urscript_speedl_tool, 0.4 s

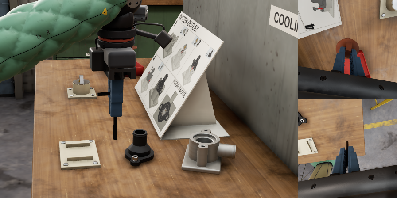R -50 326 834, 0 100 0, 27 0 -96, 6. L -52 386 1623, 0 100 -1, -98 0 19, 12. Base. Camera 543, 1 34 94, 100 -4 0

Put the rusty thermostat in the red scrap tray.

speedl(in_tool([0.000, 0.000, 0.000, 0.00, 0.00, 0.00]), a=5) # right
rq_move(255) # right
speedl(in_tool([-0.222, 0.085, -0.002, 0.00, 0.00, 0.00]), a=5) # left
rq_move(255) # left
set_base([0.000, 0.000, 0.000])
